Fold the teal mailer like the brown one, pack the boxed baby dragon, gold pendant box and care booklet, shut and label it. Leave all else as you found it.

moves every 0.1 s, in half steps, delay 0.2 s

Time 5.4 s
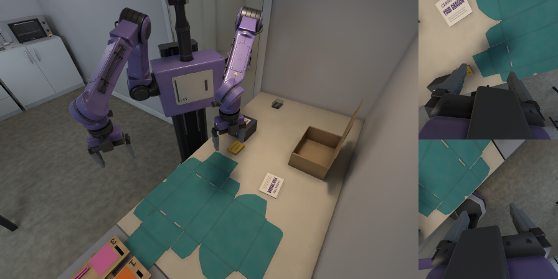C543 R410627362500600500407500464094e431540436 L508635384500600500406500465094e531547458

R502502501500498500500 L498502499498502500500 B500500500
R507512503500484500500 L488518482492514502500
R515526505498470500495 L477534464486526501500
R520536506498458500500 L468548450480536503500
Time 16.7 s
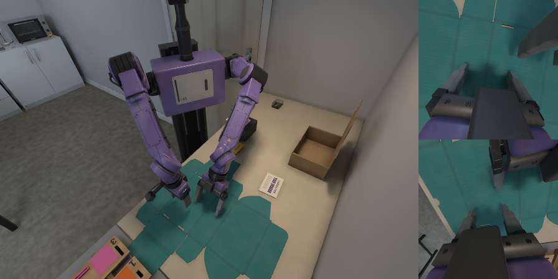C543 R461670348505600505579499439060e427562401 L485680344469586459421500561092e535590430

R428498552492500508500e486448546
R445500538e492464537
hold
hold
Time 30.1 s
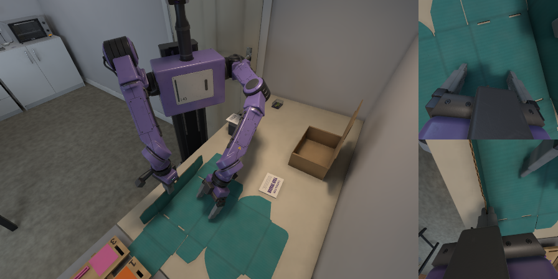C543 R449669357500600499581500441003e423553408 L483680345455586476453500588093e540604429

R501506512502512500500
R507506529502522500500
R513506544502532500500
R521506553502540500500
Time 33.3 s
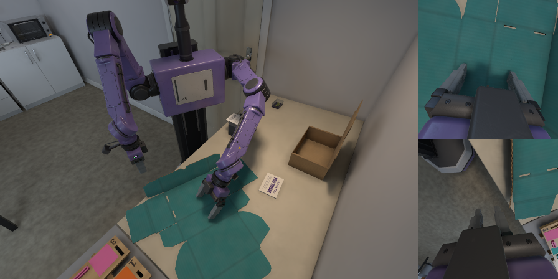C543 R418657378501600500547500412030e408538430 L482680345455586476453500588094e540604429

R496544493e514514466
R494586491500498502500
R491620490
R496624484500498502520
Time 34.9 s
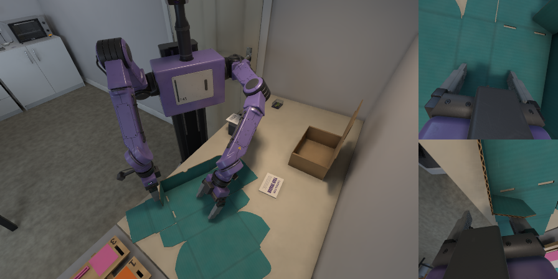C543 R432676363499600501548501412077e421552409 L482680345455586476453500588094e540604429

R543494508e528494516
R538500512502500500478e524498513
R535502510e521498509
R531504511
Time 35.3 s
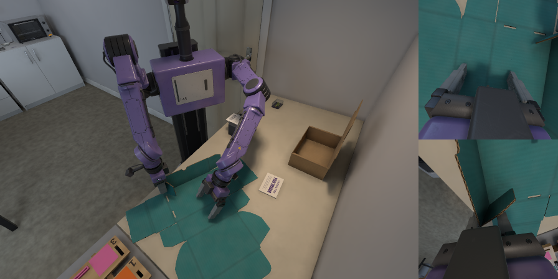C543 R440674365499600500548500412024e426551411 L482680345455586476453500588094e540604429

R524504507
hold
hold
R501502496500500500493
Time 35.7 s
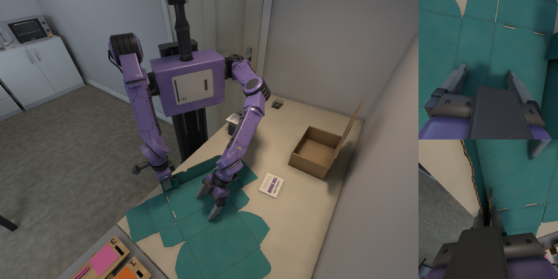C543 R444674367499600500548501412016e428551412 L482680345455586476453500588094e540604429

hold
R501502496500500500494
hold
R501502496502500500517
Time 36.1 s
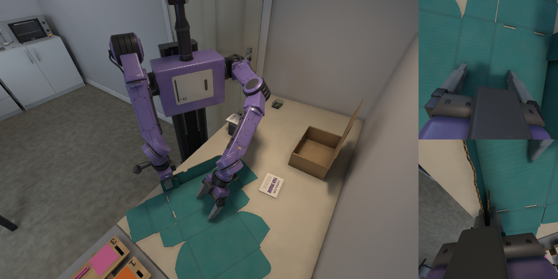C543 R444674367499600500548500412013e428551412 L482680345455586476453500588094e540604429

R505496488
R508482480
R500444475
R490412474500502500503
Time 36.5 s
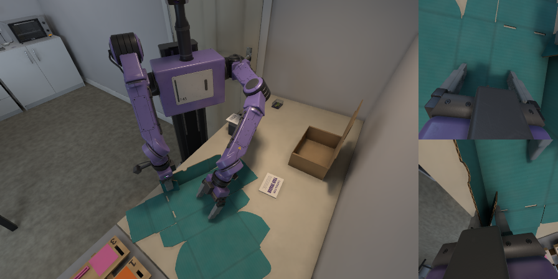C543 R445673366500600500547501412030e428551412 L482680345455586476453500588094e540604429

R476416469500514500500
R468444462502528500500
R465476455504542499500
R466494451504548499505
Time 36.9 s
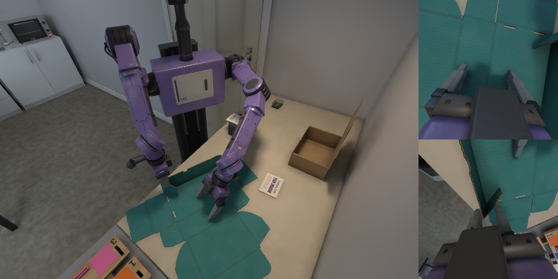C543 R442660362500600500542500409033e424546417 L483680345455586476453500588094e540604429

R464500451504550501500
R461502450504550501503
R463502449504550499500e507520476
R463504449502550500500e505522476
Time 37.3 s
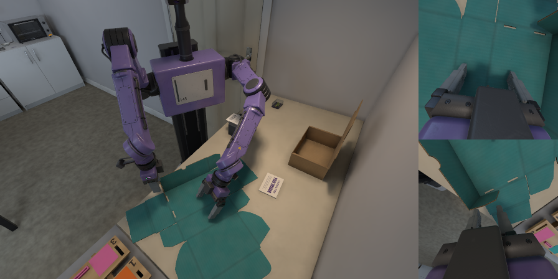C543 R436659355500600502516502401041e423548414 L483680345455586476453500588094e540604429

R464506451502550500500e505522476
R464510453502552500505
R467516454502552500500
R467522456502550500503
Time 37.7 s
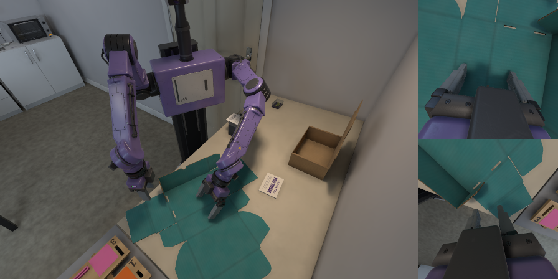C543 R430659347502600503487503401046e423552410 L483680345455586476453500588094e540604429

R468526458504550499500
R468532460504550499503
R468538462504550499500
R471542466502550500500
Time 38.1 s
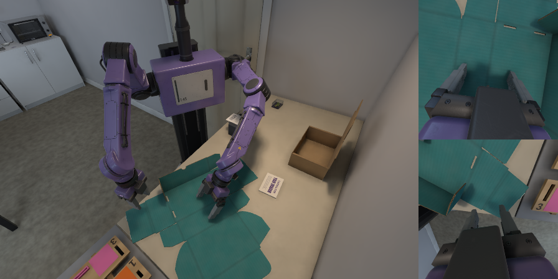C543 R425662341503600504460505409052e423557405 L483680345455586476453500588094e540604429

R471544466502550500500
R474546467502550501505
R472548468502552500500
R472548468502552500503
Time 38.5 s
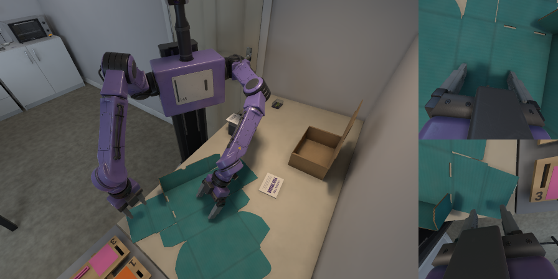C543 R421668337505600504439506421057e422561401 L483680345455586476453500588094e540604429

R472548468502550500500
R474546467502548500500
R480534476502534500500
hold
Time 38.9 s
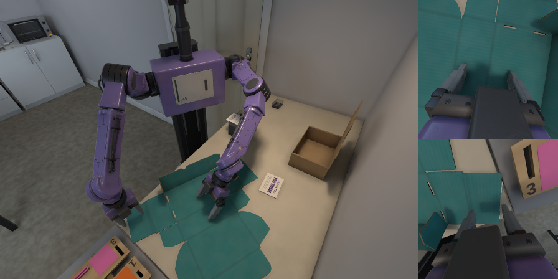C543 R415676332506600504417507445060e421570394 L483680345455586476453500588094e540604429

hold
hold
hold
R507518494500500502500 L498528500
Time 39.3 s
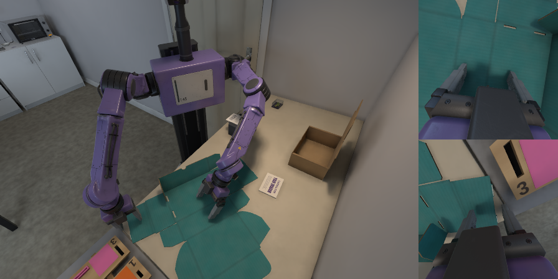C543 R414678330507600504413508452060e420572393 L483680345455586476453500588094e540604429

R513530495 L496530499
R523532501
R528522506e526504504
R524512507e524498507
R517504504e516496507
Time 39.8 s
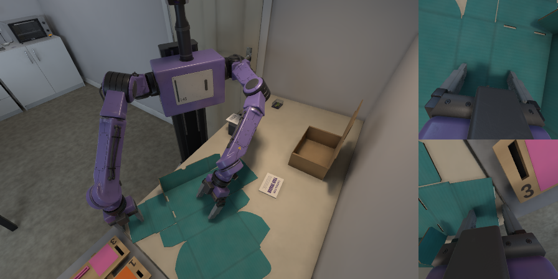C543 R416681331506600504413507452060e422574392 L483680345455586476453500588094e540604429

R510490500
R510472500
R520454506
R529442510
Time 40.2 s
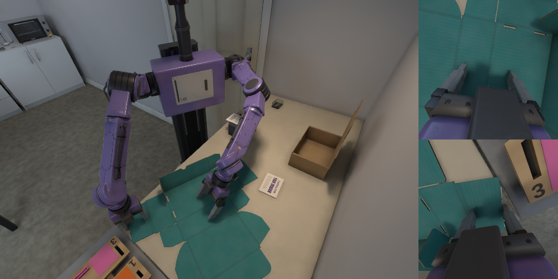C543 R418680332505600503412506452062e424572394 L483680345456586476453500588094e540604429

R543440518
R557440525501500498507
R571448532
R574458534
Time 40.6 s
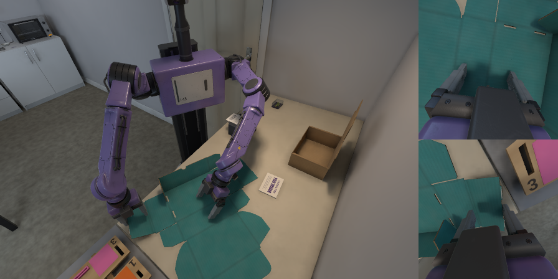C543 R421670333504600502412505452063e427565399 L483680345456587477453500588094e540604429

R538476514
R487492489
R444520464
R426546456e463538455
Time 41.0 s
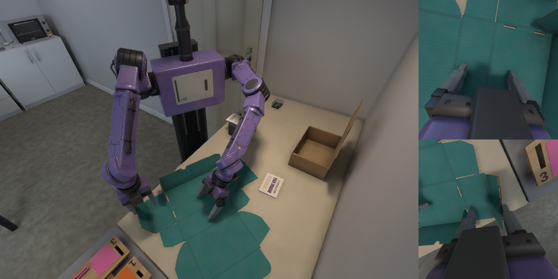C543 R430663338505600502412505452060e430560404 L483680345455586476453500588094e540604429

R431574459
R449586467
R487564487
R525530509499500502486
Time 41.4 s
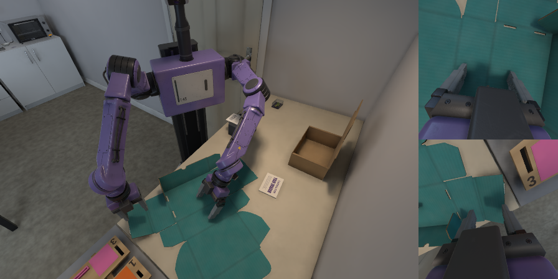C543 R420669332506600504412507452060e424567396 L483680345455586476453500588094e540604429

R555484524496500507500
R565458530493500514470
R569468531493500516500
R555488524492500520481
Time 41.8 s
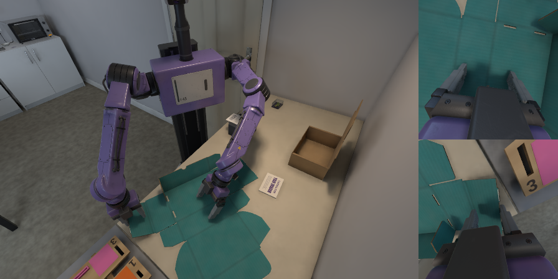C543 R421672333503600501412503453041e429565399 L483679345456587477453500588094e540604429

R529498510491500521500
R513502501491500521500
R506504499493500514500
hold
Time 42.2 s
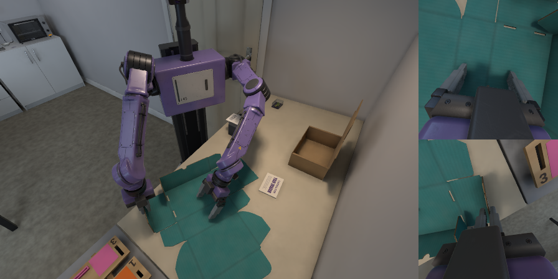C543 R429668337494600496412493452011e437563405 L483680345455586476453500588094e540604429

hold
R501506494500500500489
hold
R501502494
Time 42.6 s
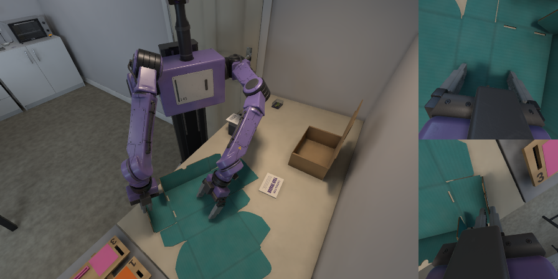C543 R430668338487599493413486453006e442563407 L483680345455586477453500588094e540604429

R501482496500500502500e496488509
R506458499499500504500e489470521
R518434506e484456535
R531422511499500506500e481448541
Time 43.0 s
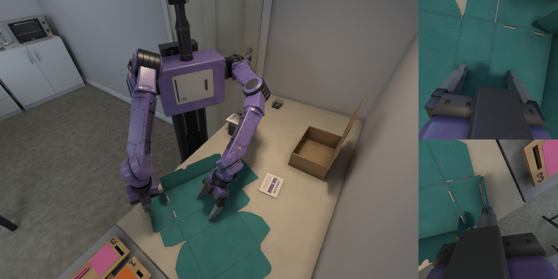C543 R430667338487599493413485453002e441562408 L483680345455586477453500588094e540604429

R539428516e483452543
R541442517500500502528e492464537
R529466510e498478527
hold
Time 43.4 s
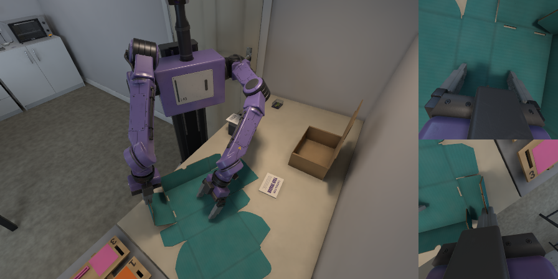C543 R435655341485598492413483453004e439554415 L483680345455586477453500589094e540604429

hold
R505502488502500500507
R518502453503500495500
R535504414507500488508
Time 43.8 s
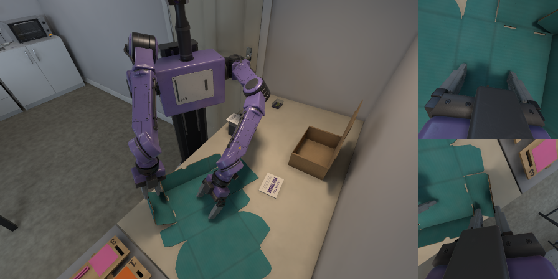C543 R438651342484598492413482453037e439553417 L483680345455586477453500589094e540604429

R545524387510500483500
R547552384512500481507
R537588403510500481500
R529614423509500479508
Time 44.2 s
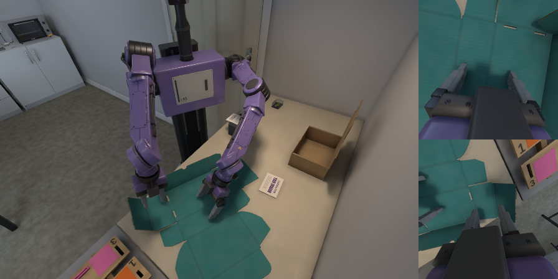C543 R444652330491599496412490453052e435563404 L483680345455586477453500589094e540604429

R525632439509500479500
R521632448508500482500
R514600464505500486500
R507560478
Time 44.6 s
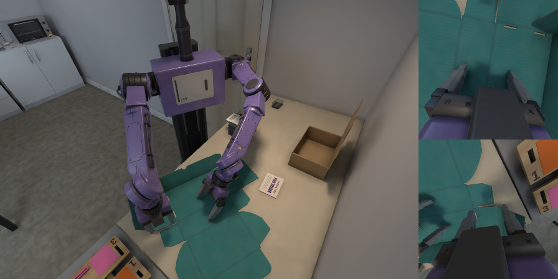C543 R449669318501600502412502452060e431584391 L483680345456586477453500589094e540604429

hold
hold
hold
hold
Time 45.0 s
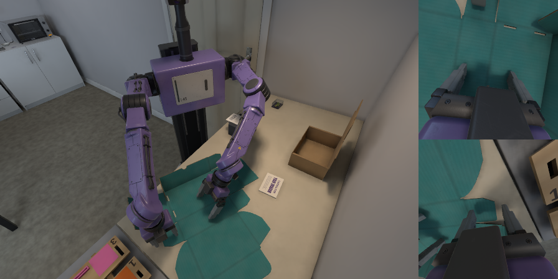C543 R450678315506600503412506452060e430591388 L483680345456586477453500589094e540604429

hold
R503518497
R510530500
R520532506
R525522509
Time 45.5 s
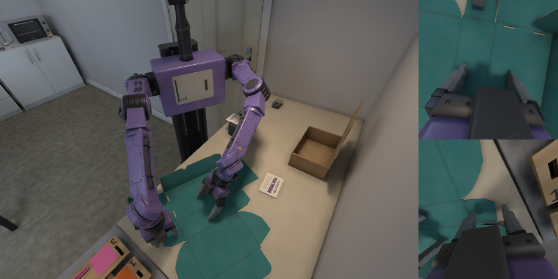C543 R450679316506600503412506452060e430592388 L483680345455586477453500589094e540604429

R522512507
R513504503
R510492500
R513476501
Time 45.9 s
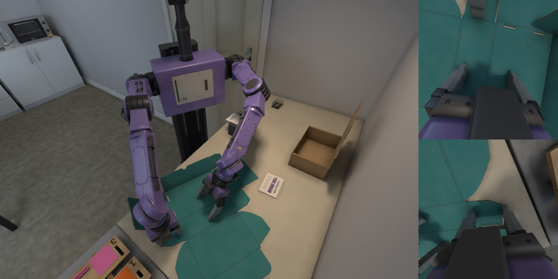C543 R453681317505600503412506452062e432592389 L483680345456586477453500589094e540604429

R519462504
R525456509
R534456513
R541460517503500497500
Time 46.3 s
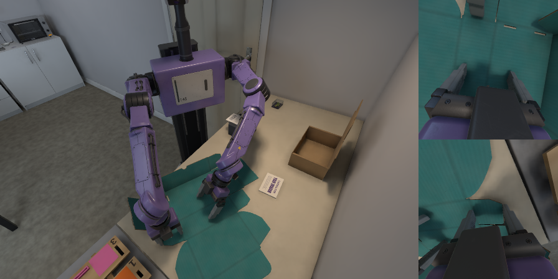C543 R454677318505600502412505453063e433588390 L483680345456587477453500589094e540604429

R550466521503500497506
R557474525505500495490
R565486530510500483500
R571502532518500471487
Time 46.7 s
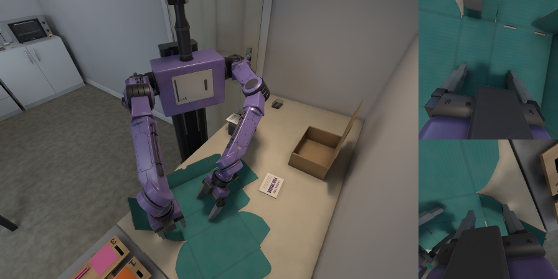C543 R459668320503600501412503453057e435582393 L483680345456587477453500589094e540604429

R569524533523500460500
R562546528525500457491
R550566521525500457500
R536576512521500460500 L496530499
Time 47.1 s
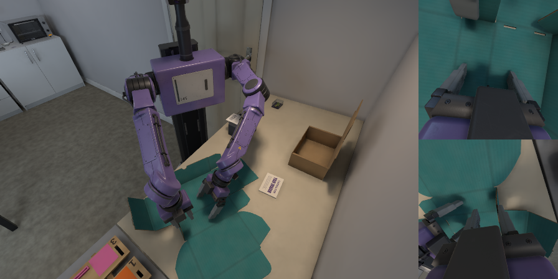C543 R468664325513599507413515453042e435580393 L483680345455586476453500588094e540605429

R528562506515500470500
R517550504
R511536502
hold
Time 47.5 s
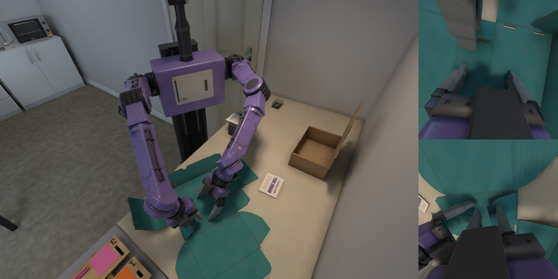C543 R476675329535592519419540457035e429590388 L483680345455586477453500588094e540604429

hold
hold
R501498496 L488492517504500493492
R502488500500500500513e508480506 L481454540509498486483
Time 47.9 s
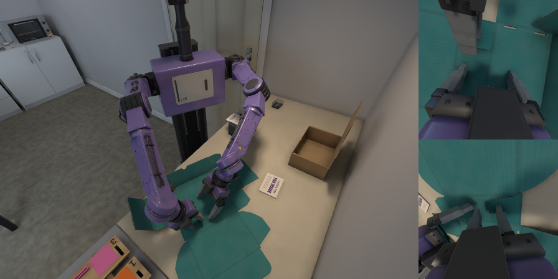C543 R477677329537591520420542457035e429591388 L483680345455586476453500588094e540604429

R497484513489502507500 L475416559512498481500
R486488534475502514514 L479386569511498477490e499378523
R480490548464504521500 L486392590511500477500
R476492555458504524513 L494408606512500474491
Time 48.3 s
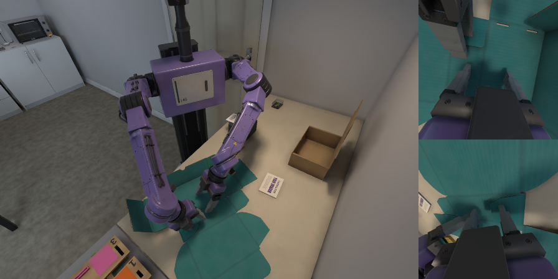C543 R477676330535592518419540457058e431583391 L480672350462590480453499588067e540590431

R474496554457506527500 L508440621513500476500
R471500550459506526508 L517466632515500476492
R474516545463506525500 L523486640515500476500
R478532538468504520500 L526494644513498476492e505420556
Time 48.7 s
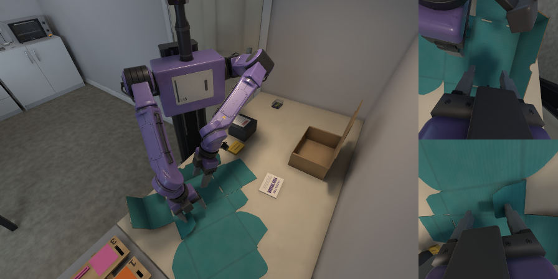C543 R474675337525597498415521452072e436569400 L479659365473595485453500588058e541576435

R486540526478502513500 L526500646513498476500
R491540514 L528502645513500478491
R497536505 L528502645515500478500
R499532502 L527508640513500478497
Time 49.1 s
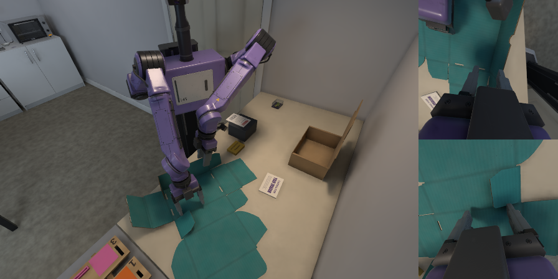C543 R470679344513597478412501452080e446564410 L483657390487599492452501588033e541559447

R500526500 L523540614512500481500
L517578580
L512614542506500492500e460528460
L511624510503500497520
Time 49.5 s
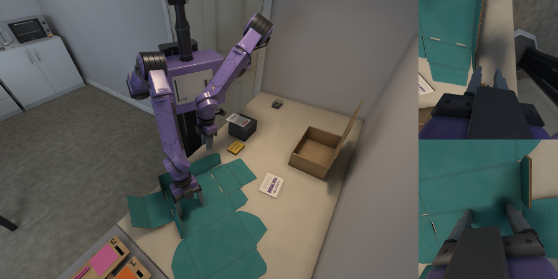C543 R470680344513596476412500452080e446565409 L487660412498600498452501588030e538552452

L528598469
L546560434502500500519
L550526424
L542508433500500500505
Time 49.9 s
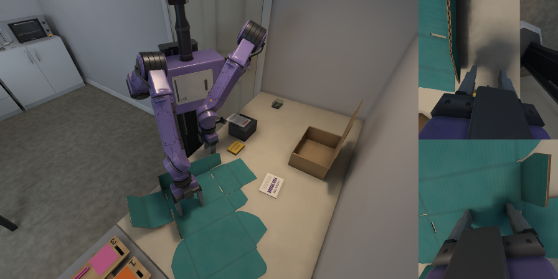C543 R470681344513596476412500452080e446565409 L489678413500600500452500588059e535560444

L521498442
L501490442500500500512
L483484444
L469480448500500500506
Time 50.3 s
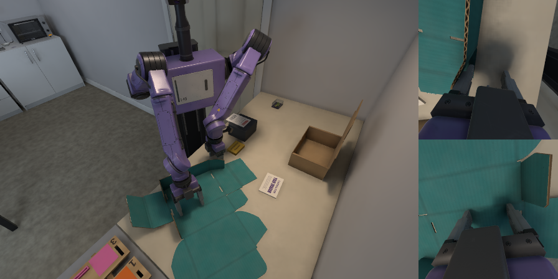C543 R470681344513596477412500452080e446565409 L495679404500600500452500588064e538564442

L462478452
L462480452500500500481
L463484455
L464490461500500500460
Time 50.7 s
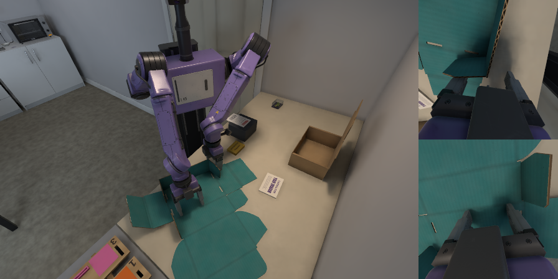C543 R470681344513596477412500452080e446565409 L491676395500600500452500588081e535567440

L466496469500500500474e480518486
L467500473500500500474
R500526500 L469500474
L472500476
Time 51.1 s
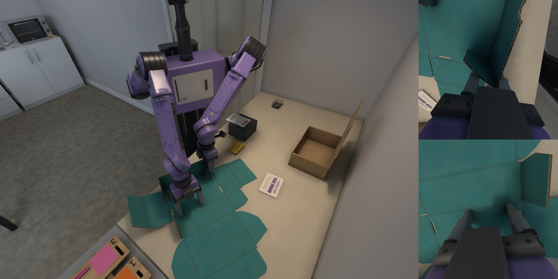C543 R470681344513596477412500452080e446565409 L485674390500600500452500588023e531569437

L477502483
hold
hold
L499502494500500500493
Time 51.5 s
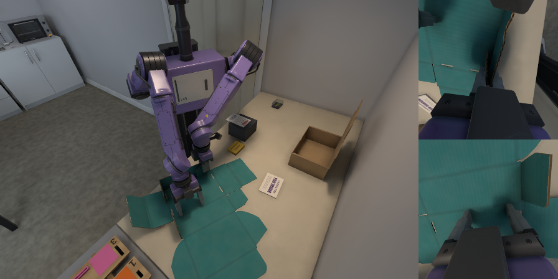C543 R470681344513596476412500452080e446565409 L481673387500600500452500588016e529571436

hold
L501502494500500500495
hold
L502502491500500500517
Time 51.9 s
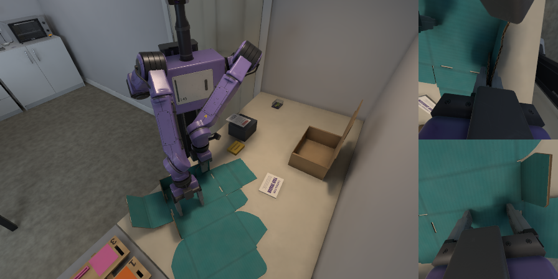C543 R470681344513596476412500452080e446565409 L481673387500600500452500588013e529571436

L507494484
L511482479
L517444484
L523412494502496500500
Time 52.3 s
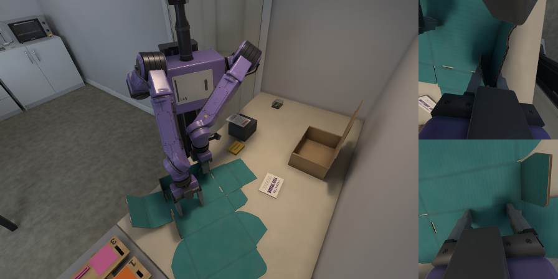C543 R470681344513596476412500452080e446565409 L481673386500600499452501588030e529571436

L535416502502484501500
L546444503502470501505
L556474503502458501500
L558492503502452501508e532478523
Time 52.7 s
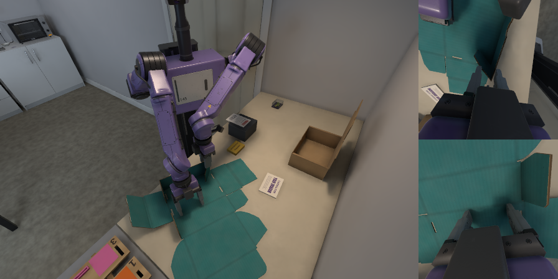C543 R470680344513596476412500452080e446565409 L486660386500600500446500584030e533564441

L560500502503450503500e530482522
L560500502501450504503e530482522
L560502500500448502500e524482523
L558502503502450501503e522482522
